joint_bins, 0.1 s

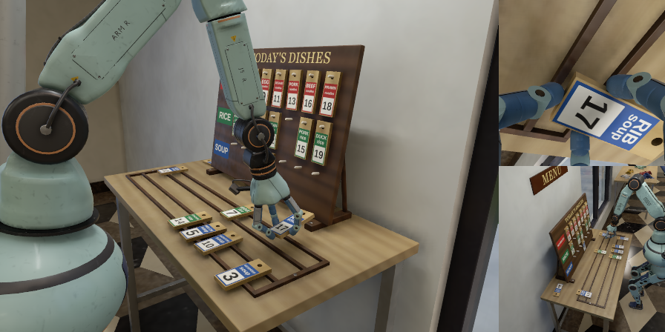R joints 10 27 129 6 -1 -17, 407 -87 812, 27 -8 -96, 96 3 26, 44, tips 0 -25 145, 29 14 146, -29 15 146. Torso joints 253. Base. Camera -85 -668 1201, 54 79 -29, 82 -57 1

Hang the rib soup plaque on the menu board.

125 129 136 125 102 133 52 128 127 128 128 129 129 128 128 128 128 128 128 128
